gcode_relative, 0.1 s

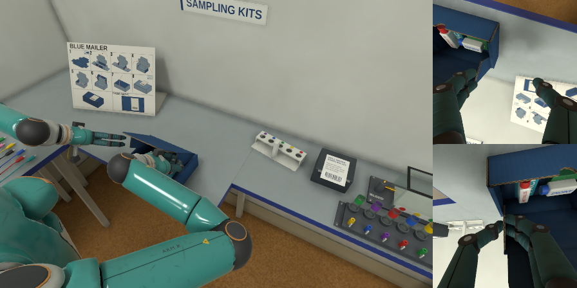R 484 -104 118, 74 -1 -67, 6 100 5, 0, tips 0 -8 145, 12 7 146, -12 6 146. L 443 147 139, 72 -10 -69, -7 97 -22, 97, tips 0 58 145, 12 -56 147, -12 -57 147. Base. Camera 116 -471 724, 60 35 -72, 49 -87 -1

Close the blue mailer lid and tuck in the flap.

T2 G91 G1 X8.4 Y3.1 Z2.1 A-5.7 B5.0 C1.8 S100.8
